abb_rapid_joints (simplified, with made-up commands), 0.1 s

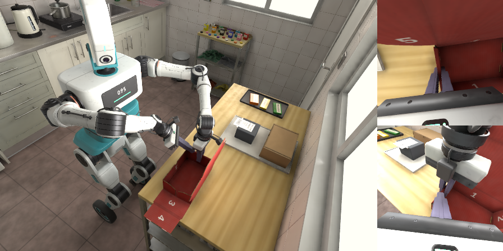R joints 110 -1 -125 111 -144 52 -69, 472 114 91, 63 40 -67, 54 -84 0, 0. L joints 93 25 -104 81 -86 78 -121, 518 124 44, 1 0 -100, 6 -100 0, 9. Torso joints 329. Base. Camera 782 -527 932, -34 64 -69, 84 54 8
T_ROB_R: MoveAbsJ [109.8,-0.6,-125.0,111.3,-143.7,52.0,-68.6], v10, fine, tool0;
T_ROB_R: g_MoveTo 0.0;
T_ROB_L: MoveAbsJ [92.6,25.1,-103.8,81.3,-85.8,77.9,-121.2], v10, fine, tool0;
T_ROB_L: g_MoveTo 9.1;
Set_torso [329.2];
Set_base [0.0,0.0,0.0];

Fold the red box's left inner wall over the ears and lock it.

T_ROB_R: MoveAbsJ [112.8,0.6,-124.7,111.3,-136.4,48.0,-72.8], v150, fine, tool0;
T_ROB_L: MoveAbsJ [91.3,24.5,-104.4,80.3,-86.2,76.8,-121.5], v100, fine, tool0;
T_ROB_L: g_MoveTo 6.4;
Set_torso [327.2];
Set_base [0.1,0.0,0.0];
